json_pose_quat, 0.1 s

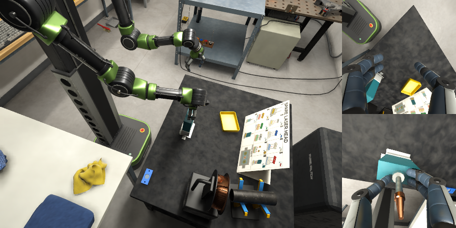R 601 -7 189, 0 -5 -100, 32 -95 4, 32, tips 0 -25 145, 12 24 147, -12 25 147. L 526 316 253, 0 0 -100, 74 67 0, 67, tips 0 43 145, 12 -42 146, -12 -42 146. Base. Camera 660 -607 1054, -16 54 -83, 94 33 4
{"right": {"position": [0.601, -0.007, 0.189], "rotation": [0.023, 0.987, 0.161, -0.003], "gripper": 0.032, "thumb": [0.000, -0.025, 0.145], "index": [0.012, 0.024, 0.147], "middle": [-0.012, 0.025, 0.147]}, "left": {"position": [0.526, 0.316, 0.253], "rotation": [0.001, -0.405, -0.914, 0.000], "gripper": 0.067, "thumb": [0.000, 0.043, 0.145], "index": [0.012, -0.042, 0.146], "middle": [-0.012, -0.042, 0.146]}, "base": [0.000, 0.000, 0.000]}

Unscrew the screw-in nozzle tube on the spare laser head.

{"right": {"position": [0.600, -0.006, 0.190], "rotation": [0.018, 0.985, -0.169, -0.003]}, "left": {"position": [0.526, 0.317, 0.253], "rotation": [0.000, -0.405, -0.914, 0.000], "gripper": 0.068}}
